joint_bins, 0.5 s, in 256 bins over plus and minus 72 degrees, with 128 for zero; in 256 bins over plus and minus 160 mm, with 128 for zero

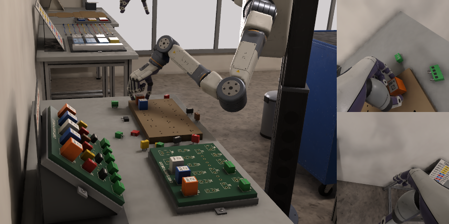R joints 114 27 -97 92 -102 78 -112, 614 -64 327, 0 0 -100, 100 0 0, 96, tips 15 -12 123, 21 106 124, 4 106 125, -13 107 122, -28 104 102. L joints 13 43 -17 122 18 -93 53, 496 320 51, -1 0 -100, -91 -42 1, 25, tips 15 -19 124, 15 -75 125, 6 -43 74, -10 -40 66, -21 -39 59. Torso joints 727. Base. Camera 149 1815 554, 14 -93 -35, -99 -17 4

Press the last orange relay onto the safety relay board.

128 128 128 128 128 128 128 255 128 128 128 128 128 128 128 128 128 128 128 128 128 128 128 128 128 128 128 128 128 128 35 128 124 128 128 134 128 128 128 128 128 128 128 128 128 128 128 128 128 128
